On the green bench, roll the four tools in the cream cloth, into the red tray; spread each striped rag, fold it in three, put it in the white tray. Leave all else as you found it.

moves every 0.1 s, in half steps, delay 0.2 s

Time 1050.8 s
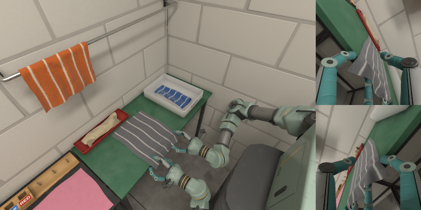C545 R522696381421510561508599493066t500460646i538521647m466520646e603664401 L493696345421510561492400506063t500539646i534480647m466480646e535697240

R509504499503500503500i496498499 L507506494e486494498
R509504499i497498500 L504506495e486494498
R509506499501500503500 L504506495501500503500e485494500
R509506499i499499500 L504506495e485494500
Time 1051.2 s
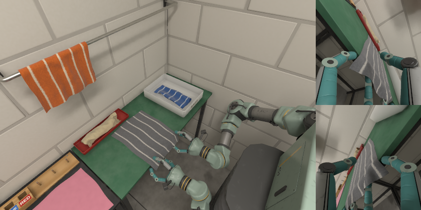C545 R523697381421508561507600495064t500461646i535521647m466520646e604665400 L494697344421508561494400505062t500539646i534480647m466481646e534697239

R509508499503500503500 L504508495503500503500e485494500
R509508499 L504508495e485492500
R506510500 L504510495e486492503
R504510500501500503500 L503510497501500503500e486494503
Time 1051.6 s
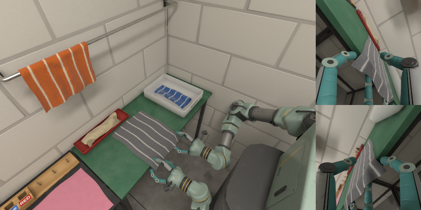C545 R524698381421507561505600496063t500461646i534520647m466520646e605666400 L495698344421506561495400504062t500539646i534480647m466481646e531696238

R504512500 L503512497501500503500e492496503
R507514499503500503500 L503514497e497500501
R506514500 L503514497504500502500e497498501
R504514500 L502514496e493498501
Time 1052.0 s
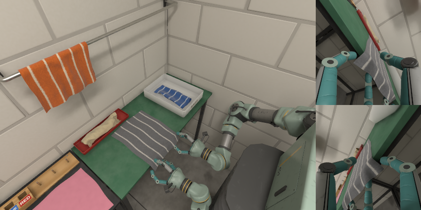C545 R525701382421505561504600497063t500461646i534520647m466520646e605667399 L495701343421505561496400503062t500539646i534480647m466481646e530695238

R503508499502500501500 L502508496501500503500e492496503
R503504499
hold
hold
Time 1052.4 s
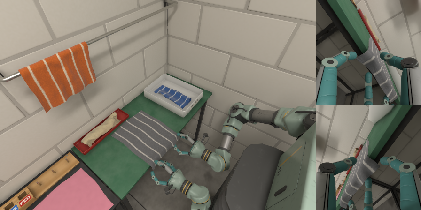C545 R525703382421504561503600498063t500461646i534520647m466520646e605668398 L495703343421503561497400502062t500539646i534481647m466481646e529695238

hold
hold
R500496500
hold
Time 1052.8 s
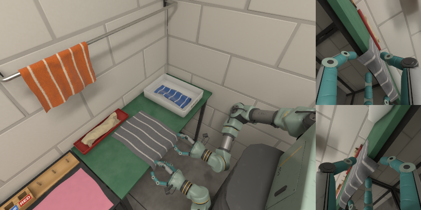C545 R526703382421504561503600498063t500461646i534520647m466520646e605668398 L495703343421503561498400502062t500539646i534481647m466481646e529695238

hold
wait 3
Le487496505
Le476490510
Le467486512
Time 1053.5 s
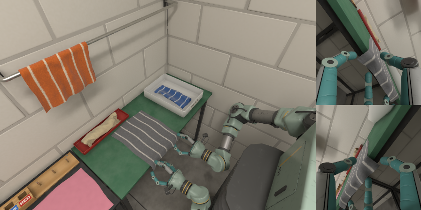C545 R525703382421504561503600498063t500461646i534520647m466520646e605668398 L495703343421503561498400502062t500539646i534481647m466481646e529694238

R500502496503500503500 L504502500503500503500
R500510489507500509500 L508508501508500508500
R498514484510500513500 L513514501511500511500
R499516482509500515500 L513514501512500514500
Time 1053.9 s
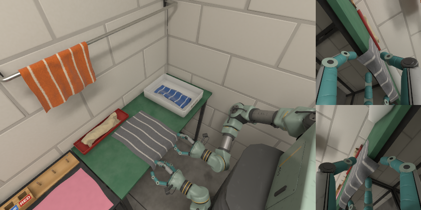C545 R525704381421500561500600500063t500461646i534520647m466520646e605669397 L496704343421500561500400500062t500539646i534481647m466481646e525693240

R497514486510502513500 L512514503512500514500e508504516
R497514488512502514500 L509514504512500514500e502502520
R495512487512500514500 L507510505512500514500e501500522
R496510490511500515500 L507510503510500513500
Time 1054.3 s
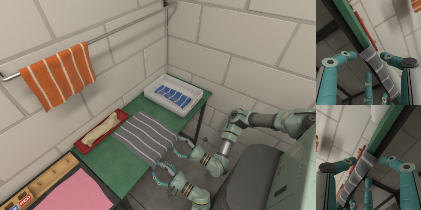C545 R525706379422491561493600506063t500461646i534520647m466520646e604674392 L498706344421490561507400494062t500539646i534481647m466481646e527694242

R496506490509500515500 L506506502510500513500
R497504492510500513500 L507504503510500513500
R496504494509500510500 L504502506508500512500
R494502498507500509500 L501502507507500509500
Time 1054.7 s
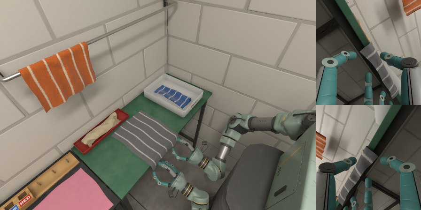C545 R524708377423481560484598512063t500461646i534520647m466520646e603678387 L498707344422481560515402488062t500539646i534481647m466481646e529695245

R491500501506500507500 L496500509505500509500
R488498503506500507500 L493500510506500507500
R488500503504500506500 L491498511504500506500
R487500505504500506500 L491498511504500506500
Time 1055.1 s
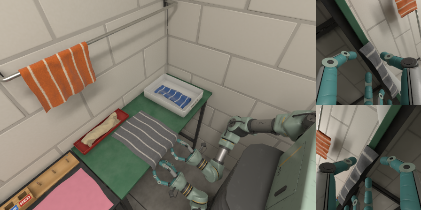C545 R522708377424474559480597516063t500461646i534520647m466520646e602680385 L498708346423474559520403484062t500539646i534481647m466481646e530695248

R490500504504500506500 L492498510504500506500
R491498505504500506500t500502500i498499500m502499500 L495498507505500504500t500498500i497501499m502501500
R497494503503500503500t500504500i496498500m504497500 L497494503t500495500i495503499m504502500
R500488500t500504500 L499488497
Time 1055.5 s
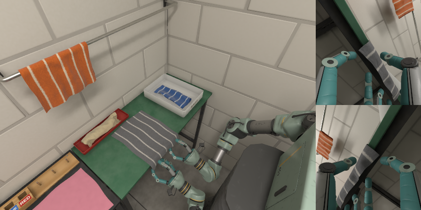C545 R520708378425470559476595518061t500462646i533519647m467520646e600680383 L496708348424470558524405481060t500538646i533481647m467481646e530695251

R504480500499500497500t500504500i496498500m504497500 L500482496t500496500i496502500m504502500
R506476500t500504500i496497500m504498500e498484521 L501478492498500499500t500496500i496502500m504502500
R508474501497500497500t500504500i496497500m504498500 L501478492497500497500t500496500
R508476501t500504500i496497500m504498500 L501480492497500497500t500496500i497502500m504502500
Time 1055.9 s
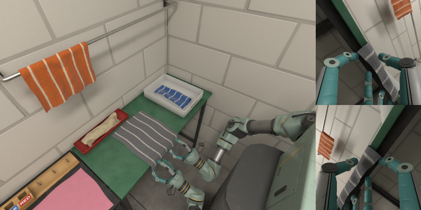C545 R520706379425471559477596518052t500466646i529517646m471517646e601679385 L496706348424470558524405481050t500533646i529483646m471483646e529695250

R508480501497500497500t500504500i496498500m504498500 L501482492497500497500t500496500i497502500
R508482501497500497500t500504500i496498500m504498500 L501482492497500497500t500496500i497502500m503502500
R508482501496500494500t500504500i496498500m504498500 L501484492496500494500t500496500i497502500m503502500
R508484501t500504500i496498500m504498500 L501486492t500496500i497502500m503502500
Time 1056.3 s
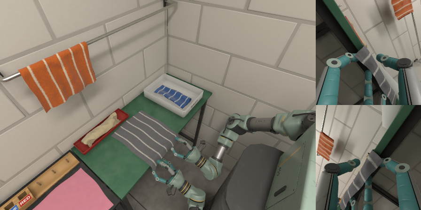C545 R521703379424473559478596516041t500471646i525514646m475514646e601677388 L496703346424473559521404483042t500528646i525486646m475485646e528694248

R507486503496500494500t500504500i496498500m504498500 L499486491495500496500t500496500i497502500m503502500
R506488502t500504500i496498500m504498500 L499488493496500494500t500496500i497502500m503502500
R505488504496500494500t500504500i496498500m504498500 L498488495496500494500t500496500i497502500m503502500
R503488503496500494500t500504500i496498500m504497500 L498488495496500494500t500496500i497502500m503502500
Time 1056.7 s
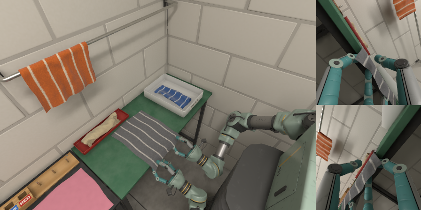C545 R522701380423477560482597514032t500476646i520512647m479512646e602675391 L496701345423477559518403486033t500523646i522488646m478487646e526694245

R503490503494500493500t500504500i496498500m504497500 L498490495496500494500t500496500i497502500m503502500
R504490502t500504500i496497500m504497500 L497490497496500494500t500496500i496502500m503502500
R504492502495500496500t500504500i496497500m504498500 L499492497496500494500t500496500m504502500
R502492501495500496500t500504500i496497500m504498500 L499492497495500496500t500496500i496502500
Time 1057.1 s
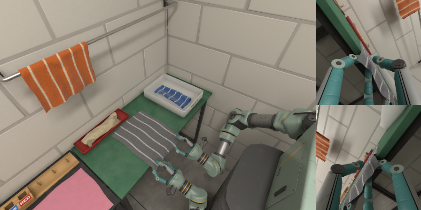C545 R523700380422481560485598511022t500481646i516509647m484509647e603673393 L495700345422481560514402488025t500518646i518490646m481489646e525693243

R502492501496500494500t500504500i496498500m504498500 L499492497495500496500t500496500i496502500m504502500
Rt500504500i495498500m504498500 L499492497497500497500t500496500m504502500
R502494501498500495500t500504500i495498500m504497500 L500494500498500495500t500496500i496502500
R500494500497500497500t500504500i495497500m504497500 L500494500497500497500t500496500i496502500m504502500
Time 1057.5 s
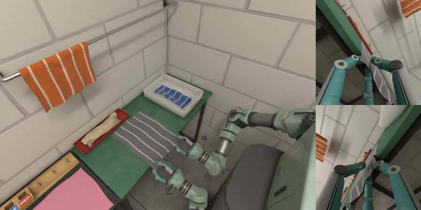C545 R523699381422485561488599509012t500486646i512507647m488507647e603672394 L495699344422485560512401491015t500514646i514492646m485492646e524693242

R500494500497500497500t500504500i495497500m505497500 L501496498497500497500t500496500i496502500m504502500
Rt500504501i495497500m505498500 L501494498t500496500i496502500m504502500
R501496498499500497500t500504501i495497500m505497500 L501496498499500497500t500496500i496502500m504502500
Rt500506500i494496499m506497499 Lt500496500i496502500m504502500
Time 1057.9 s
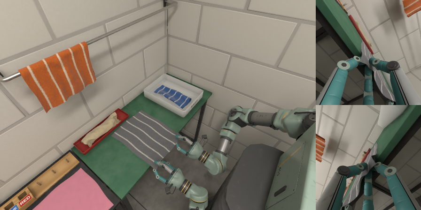C545 R523699381422488561490599508003t500490647i507504648m492504647e603671395 L495699344421488560510401492006t500509646i510494646m489494646e524693242

Rt500507499i493495498m507496499 Lt500495500i496503500m504503500
R503496499498500499500t500506497i493495496m507496496 Lt500494500i495504500m505503500
Rt500513493i484490490m515491490 L503496499498500499500t500493499i494504499m506504499
Rt500520489i476486483m523486483 Lt500498498i492505498m507505498
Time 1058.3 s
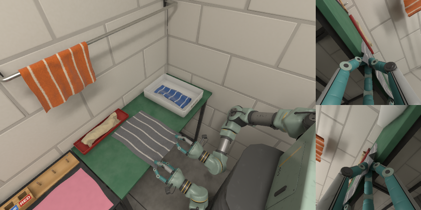C545 R523699381422489561491599507001t500491649i507505650m493504649e603671395 L495699344421489560509401493004t500507648i509494648m491494648e524693242

Rt500522487i474484480m525485481 Lt500492496i492505496m507505496
Rt500521488i475484481 Lt500485492i484510490m515509490
Lt500479489i478513484m522513484
Lt500477487i476515481m525515482
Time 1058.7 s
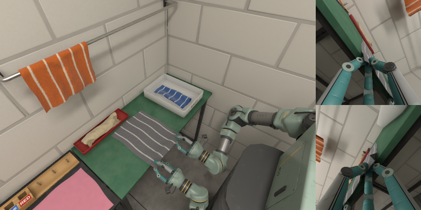C545 R523698381422489561491599506000t500492648i505505649m494504648e603671395 L495699345421489561508401493002t500507649i507495649m491495649e524693242

hold
hold
R501490498499500497500 L500490500499500497500
R500482500497500497500 L500484500
R500472500496500494500 L500472500496500494500
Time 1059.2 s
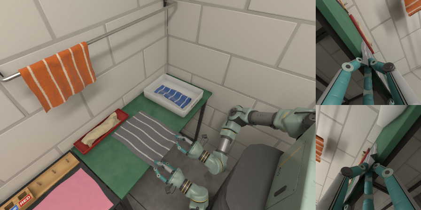C545 R523698381422489561491599506000t500492648i505505649m494504648e603670396 L495699345421489561508401493001t500506648i507494649m492494648e524693242

R500464500494500493500e494474519 L500464500494500493500
R498456499493500491500 L499454502493500491500
R497450501493500491500 L499452502491500490500e478486506
R497448501492500488500 L499450502491500490500e479488509
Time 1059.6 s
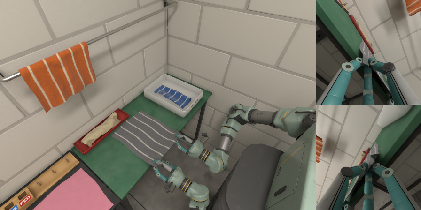C545 R523693381421495561496600503000t500492648i505505649m494504648e603667398 L495693345421495561504400497001t500506648i507494649m492494648e522692242

R498448499491500490500 L497448501491500490500
R500448500493500491500 L499448502493500491500
R500448500494500493500 L500446500493500491500
R500448500494500493500 L500446500494500493500
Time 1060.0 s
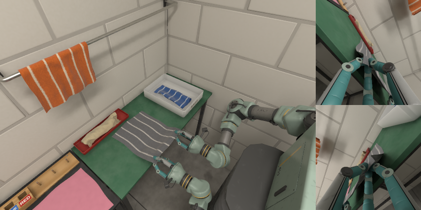C545 R522686381421502561502600499000t500492648i505505649m494504648e603662402 L494686345421502561498400501001t500506648i507494649m492494648e520690243

R498448499494500493500 L500448500494500493500
R500448500494500493500 L498448499496500494500
R500448500496500494500e492472514 L500448500496500494500
R500448500496500494500 L500448500496500494500
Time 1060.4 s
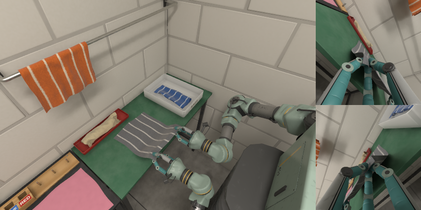C545 R522678381421508561506600495000t500492648i505505649m494504648e603659404 L494678346421508561494400505001t500506648i507494648m492494648e518689246

R498448499496500494500 L500448500494500493500
R500448500494500493500 L500450500494500493500
R500446500494500493500 L500448500494500493500
R500448500496500494500 L498448499496500494500
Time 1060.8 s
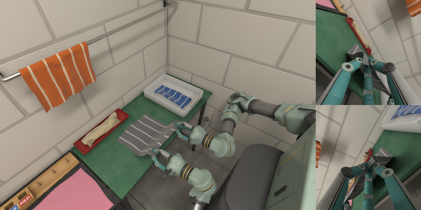C545 R521669382422514561511599492000t500492648i505505649m494504648e602655406 L494669346422514561489401508001t500506648i507494648m492494648e518689250

R500448500496500494500 L500446500496500494500
R500448500 L498448499
R500448500497500497500 L500448500498500495500
R498448499497500497500 L498448499497500497500
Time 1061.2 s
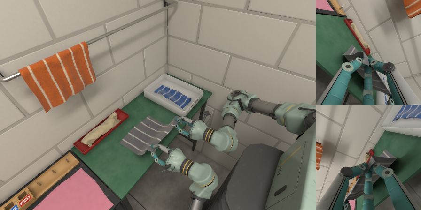C545 R521660382422518560514598489000t500492648i505505649m494504648e601652407 L493660346422518560486402511001t500506648i507494648m492494648e518688256

R499448497497500497500e485478505 L500448500497500497500
R499448497497500497500 L500450500497500497500
R501448498497500497500 L500450500497500497500
R500448500497500497500 L498448499497500497500
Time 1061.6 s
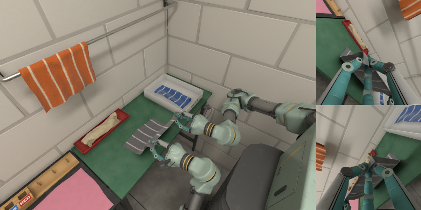C545 R521653382423521560516598487000t500492648i505505649m494504648e599649408 L493653346423521560484402513001t500506648i507494648m492494648e519687264

R500448500497500497500 L501448498497500497500
R501452498497500497500 L501452498497500497500
R501456498497500497500 L501456498497498497500
R501464498 L501464498
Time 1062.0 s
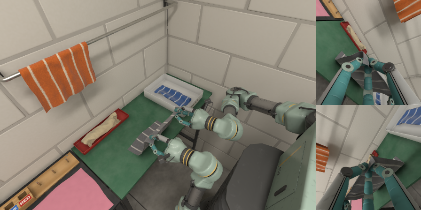C545 R520644383423524559518597485000t500492648i505505649m494504648e596648407 L493645346423524560481403514001t500506648i507494648m492494648e520685273

R501470498499500497500 L501472498499498497500
L501482498
R502490496
hold
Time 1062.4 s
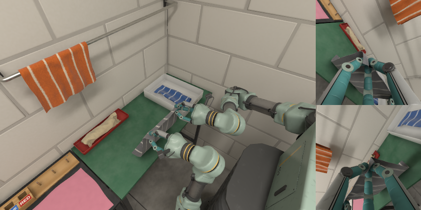C545 R520639383423526559521597484000t500492648i505505649m494504648e594647407 L493639347423526559479403515001t500506648i507494648m492494648e523684280

hold
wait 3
R502496494
hold
L501498498500502500500
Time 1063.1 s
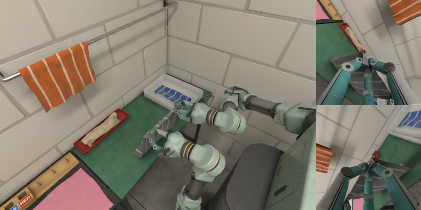C545 R520639383424526559521597484000t500492648i505505649m494504648e594647407 L493639347423526559479403515001t500506648i507494648m492494648e523684280

hold
hold
hold
hold
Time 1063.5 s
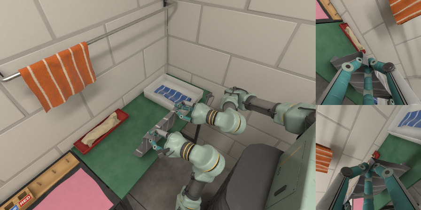C545 R520639382423526559521597484000t500492648i505505649m494504648e594647406 L493639347424526559479403516001t500506648i507494648m492494648e522684280

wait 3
R502496496 L502494496
R502494496 L502492496
R502492494 L503486497
R504490495 L503484497
R504488495 L503482497
R504488495 L506480496
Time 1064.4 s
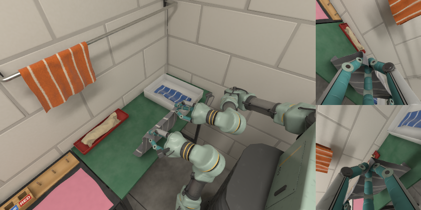C545 R520638382424526559521597484000t500492648i505505649m494504648e593647406 L493637346424526559479403516001t500506648i507494648m492494648e523683281

R504488495 L504480495
R505488493 L504482495
L503484497
R502492494 L503488497
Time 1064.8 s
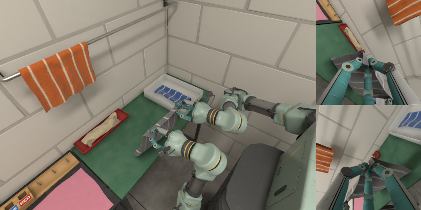C545 R521637382423526559521597484000t500492648i505505649m494504648e593648405 L493635346424526559479403516001t500506648i507494648m492494648e524682285

hold
R502494496 L502494496
hold
hold
